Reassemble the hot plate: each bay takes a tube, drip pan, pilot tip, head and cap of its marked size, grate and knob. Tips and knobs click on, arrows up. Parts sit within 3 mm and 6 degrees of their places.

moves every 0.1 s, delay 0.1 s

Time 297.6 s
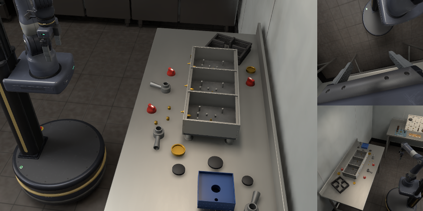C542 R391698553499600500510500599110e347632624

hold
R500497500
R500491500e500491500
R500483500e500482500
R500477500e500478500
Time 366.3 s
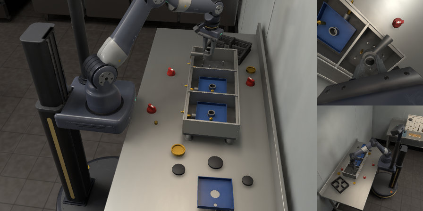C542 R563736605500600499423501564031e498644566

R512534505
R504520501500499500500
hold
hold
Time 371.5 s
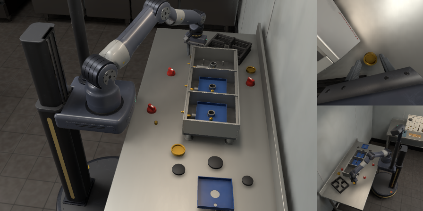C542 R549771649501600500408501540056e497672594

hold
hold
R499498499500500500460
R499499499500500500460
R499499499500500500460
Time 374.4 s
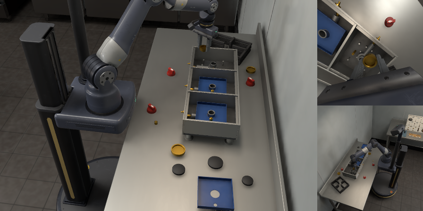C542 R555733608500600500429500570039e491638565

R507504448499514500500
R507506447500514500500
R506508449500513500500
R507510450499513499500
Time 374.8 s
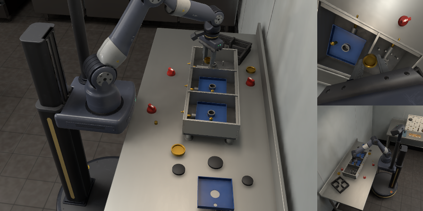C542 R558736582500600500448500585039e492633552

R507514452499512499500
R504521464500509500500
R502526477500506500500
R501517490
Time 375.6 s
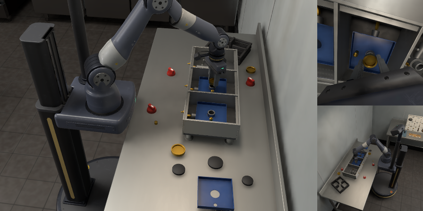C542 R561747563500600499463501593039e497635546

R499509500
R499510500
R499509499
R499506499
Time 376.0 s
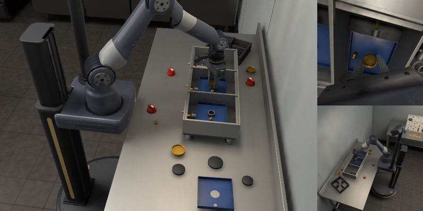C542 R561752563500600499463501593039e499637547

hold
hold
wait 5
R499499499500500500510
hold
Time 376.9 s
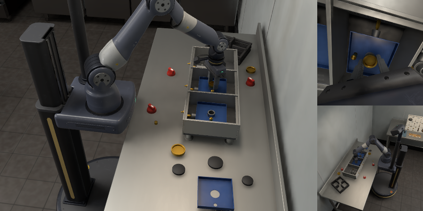C542 R561752563500600499463501593044e499637547

hold
hold
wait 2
R499481496500501500500
R501463489500502500500
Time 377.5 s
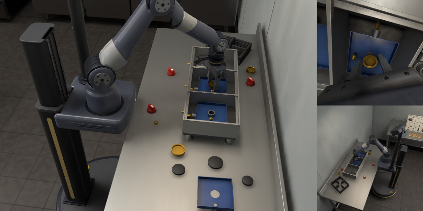C542 R561749562500600499463501593049e498636546

R504466472500505500500
R506478456500508500509
R508486447500510500500
R509489446500510500500
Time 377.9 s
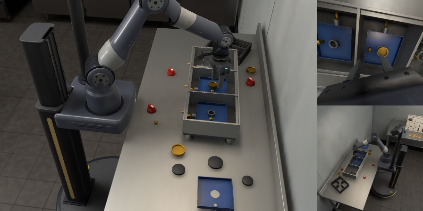C542 R564738546500600499474501596058e494632538

R509491445500511500500
R509493445500511500500
R508496446500510500500
R509497446500510500500
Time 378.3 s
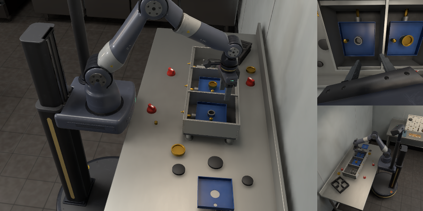C542 R568735522500600500489500599058e495633527

R508498445499510500500
R508499446499510500500
R508500446500510500500
R509502446500511500500
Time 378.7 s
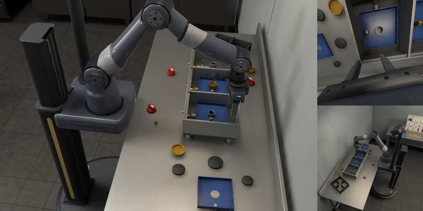C542 R572735497499600500505500600058e499637516

R508505447499510500500
R508510447499510500500
R508515450500510499500
R508521450500510499500
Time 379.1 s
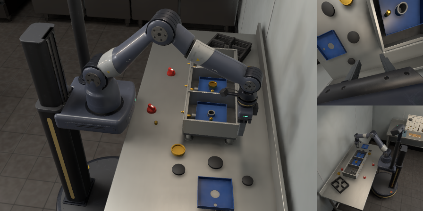C542 R576739474499600500521500598058e505646504

R507526454499509500500
R507531457499508500500
R507534459500508499500
R506535462500507499500
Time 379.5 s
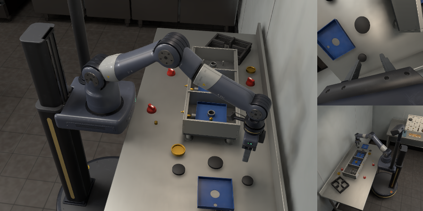C542 R579753454499600500534500594058e511662492

R504536470499505500500
R502532482499504500500
R501519492
R500505498
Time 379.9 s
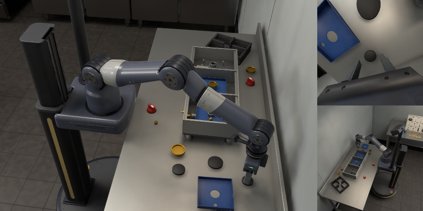C542 R581766445499600500540501592058e514675486

hold
hold
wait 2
R499499501
R499499502
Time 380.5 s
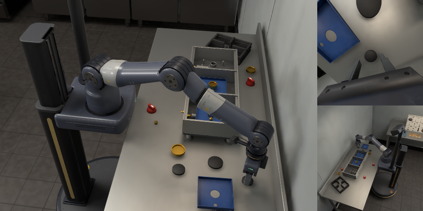C542 R581766445499600499540501592058e514675486

hold
hold
hold
R500506500
R500513501
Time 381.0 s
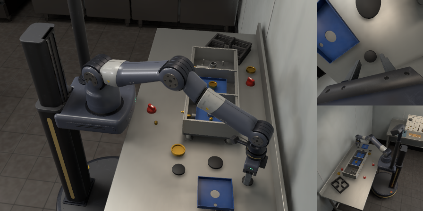C542 R581766445499600499540501592058e514676486

R500516501
R500514501
R499507500
R499501500
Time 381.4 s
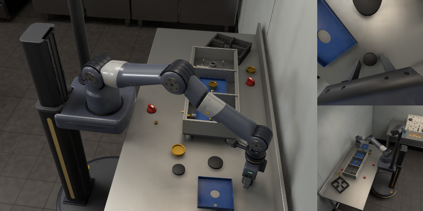C542 R581773445499600499540501592058e515679486

hold
R499500501500500499460
R499500501500500499460
R499499500500500500460
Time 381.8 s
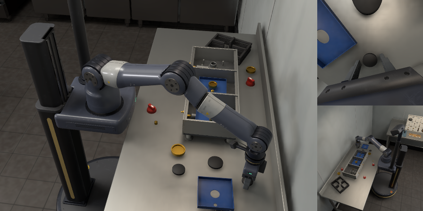C542 R581773445500600499540501592058e515679486

R499498500500500500460
R499499500500500500460
hold
hold
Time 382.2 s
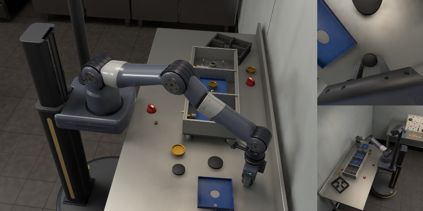C542 R581773445500600500540501592041e515679486

hold
R499480505500499500500
R498461511500498500500
R495453522500496500500
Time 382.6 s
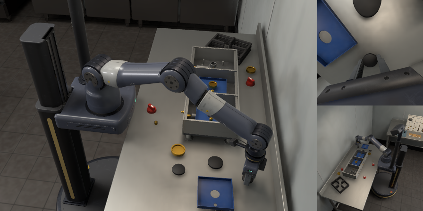C542 R581765447500600499538501592041e514672488

R493457533500494500500
R492459538500493500500
R492461540500492500500
R492465542500492500500
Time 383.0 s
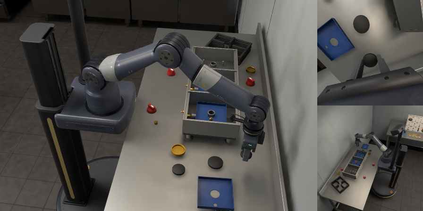C542 R578747463500600499528501596041e508654498

R491469544500491501500
R490474548501491501500
R490481551501491500500
R490488553500490500500
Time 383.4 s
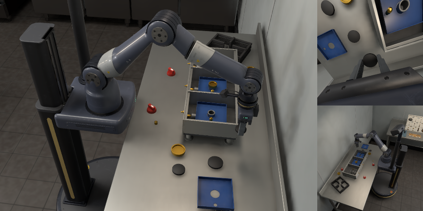C542 R574736484500600499515501599041e502641510

R489493555500489500500
R489496554501489500500
R489498553501490500500
R490499553500490500500
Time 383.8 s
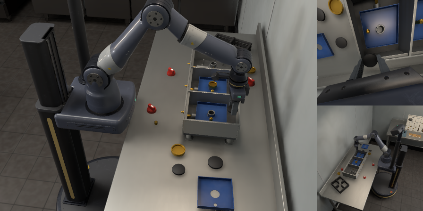C542 R570734508500600499499501600041e497634521

R489500554500490500500
R489501555501490500500
R489502554501489500500
R490503554500489500500
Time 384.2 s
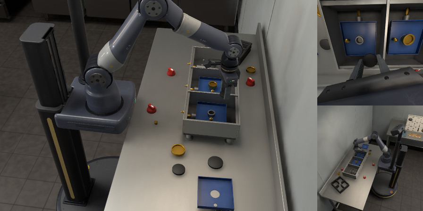C542 R567735529500600499485501599041e495632529

R489504553500490500500
R489506554501490500500
R490508551501490500500
R492517539501492500500
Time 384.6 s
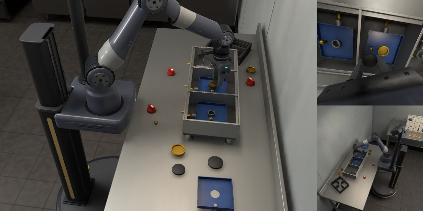C542 R563737553500600499469501595041e493631539

R494523524501495500500
R497517511
hold
R499499499500500500500
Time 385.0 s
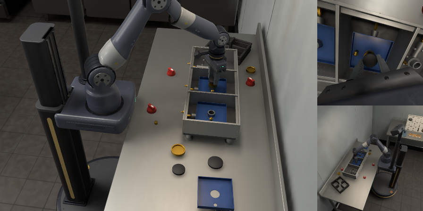C542 R561745563500600500463500593041e496634546

hold
hold
R499503498
R499507497
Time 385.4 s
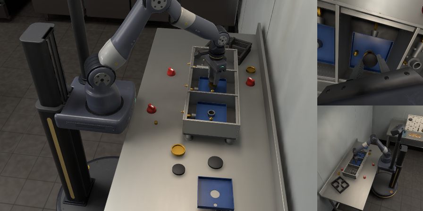C542 R561746563500600500463500593041e496635546

R499508498
R500507499
R500504499
hold
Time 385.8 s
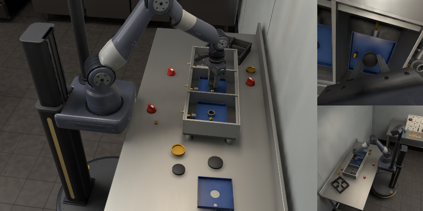C542 R561749562500600500463500593041e498636546

hold
R498500499500500500510
hold
hold
hold
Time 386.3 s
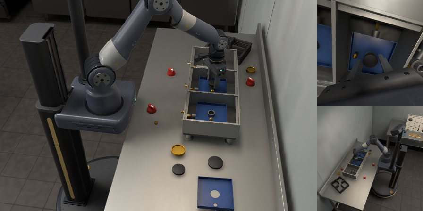C542 R561749562500600500463500593051e498636546

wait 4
R499499498
hold
hold
hold
R497481495500501500500
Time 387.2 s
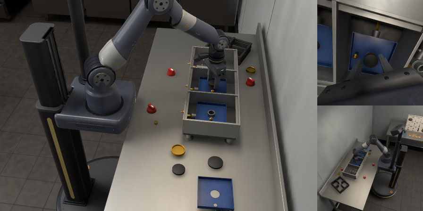C542 R561749562500600500463500593051e498636546

R494463489500502500500
R486463475500504500500
R479473462500507500523
R476479454500509500500
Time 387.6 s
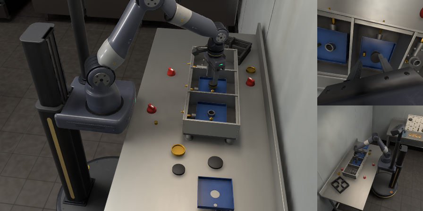C542 R556735552500600500469500595057e487628540

R474483452500509500500
R473487451500509500500
R474490452500509500500
R474493452499508500500
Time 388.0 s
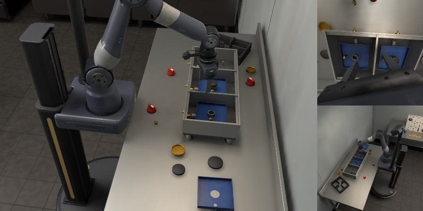C542 R546730534500600500481500598074e478622533

R474496451499509501500
R474498451499509501500
R474499450500509500500
R474500451500509500500
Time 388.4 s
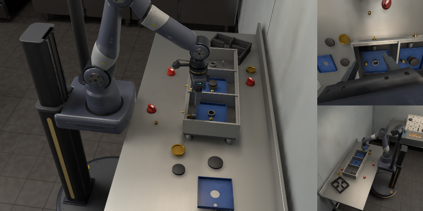C542 R534728512500600500494500600074e469619526

R474502451499509500500
R475508452499509500500
R477517456499508500500
R481531463499506501500
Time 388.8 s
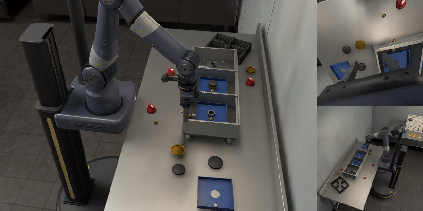C542 R523731492500600500508500600074e464617520

R486543473499504501500
R492551485499503500500
R497553494
R499547499
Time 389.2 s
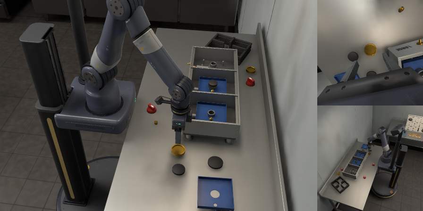C542 R517753482500600500514500599074e477625508

R499540500
R500523500500500500500
hold
hold
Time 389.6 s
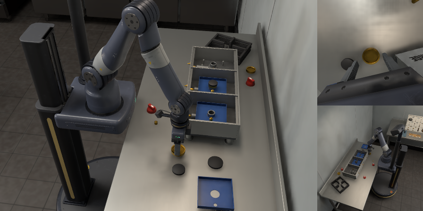C542 R517764482500600500514500599074e485630503

R499499500
R499501500
R500508501
R500515502
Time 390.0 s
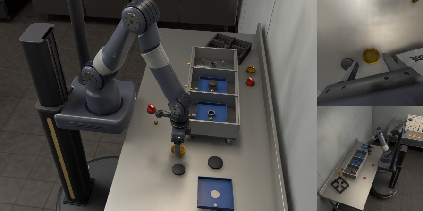C542 R517765482500600500514501599074e485630503

R500517501
R500514500
R500508500
R499502500
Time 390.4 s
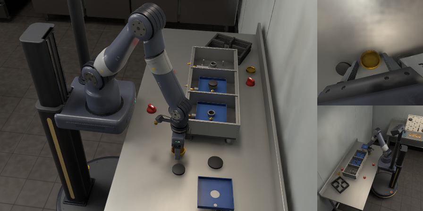C542 R518771482500600500514500599074e489634500

hold
R499499500500500500460
R500500500500500500460
R500500500500500500460
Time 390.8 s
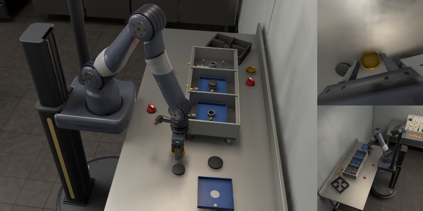C542 R518772482500600500514500599060e490635500

R499500500500500500460
R499499500500500500490
R499499500500500500490
R500499500500500500490
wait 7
R499500501
hold
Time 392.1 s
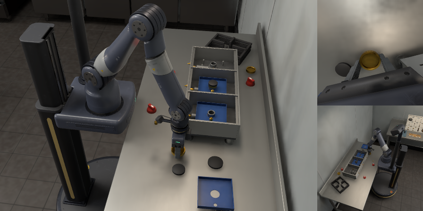C542 R518772482499600500514500599058e490635500

hold
hold
R500480500
R500461500
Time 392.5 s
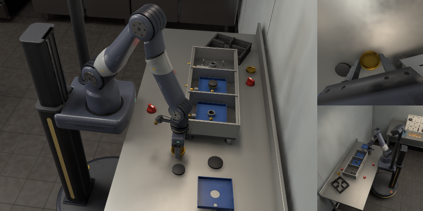C542 R518769482499600500514500599058e488633501

R499449501
R500448502500499500500
R505448506500498500500
R511452511500496500500
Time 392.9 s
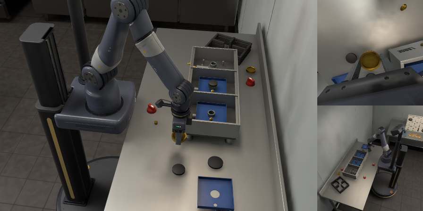C542 R518749483500600499513501599058e476624509

R520461520500491500500
R528471528500488500500
R534485534500486500500
R536496536501485500500
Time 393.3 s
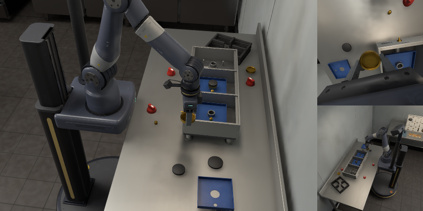C542 R530733495499600499496501600058e470620519

R537503537501484500500
R536508536500485500500
R536513536500485499500
R533519533501486499500
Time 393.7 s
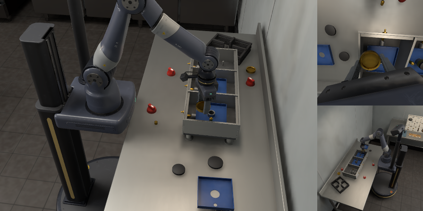C542 R545736509499600498476501597058e479623522

R523526523501490499500
R513529513500494500500
R504518505
R501506501
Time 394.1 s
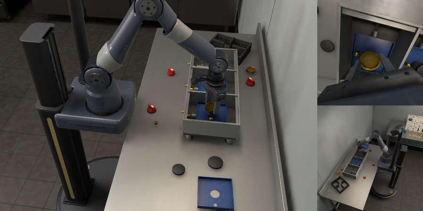C542 R554747518499600499463501593058e492630525

hold
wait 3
R498499499
hold
hold
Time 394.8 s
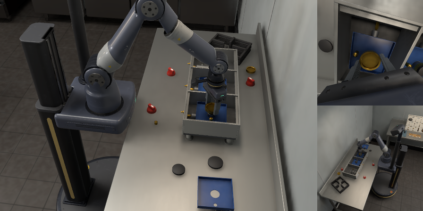C542 R554747518499600499463501593058e492631525

hold
R500504499
R500509499
R500510500
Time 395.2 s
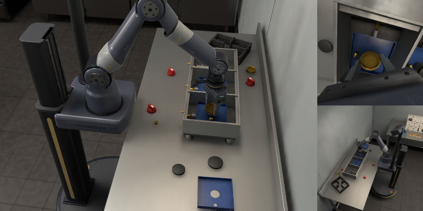C542 R554749518499600499463501593058e494631525

R499509500
R499505500
hold
hold
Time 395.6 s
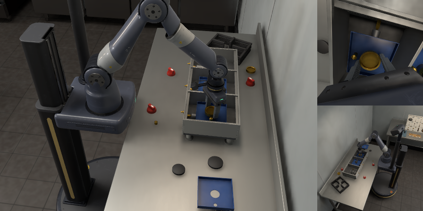C542 R554752518499600499463501593058e495633525

R499500500500500500510
hold
hold
hold
hold
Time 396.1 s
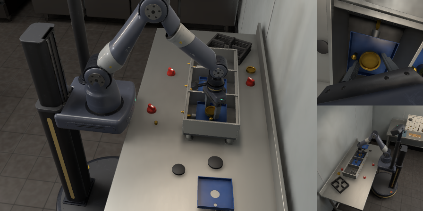C542 R554752518499600499463501593068e495633525

hold
R499480497
R499462491500502500500
R499461476500507499500
R499472460500512500508
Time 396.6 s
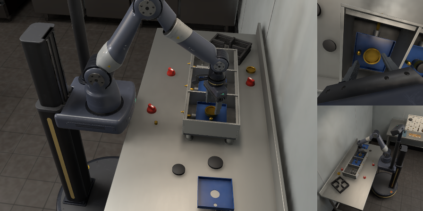C542 R554740513500600499467501594068e489628524

R499481449500515500500
R499491446500516500500
R499502446500516500500
R499512448500515500500
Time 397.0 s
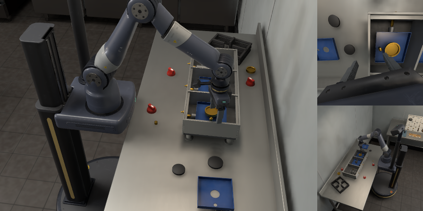C542 R554735493500600499488501599076e487628517

R500524455500513500500
R500535461500511499500
R500542468499509499500
R499546473499508500500
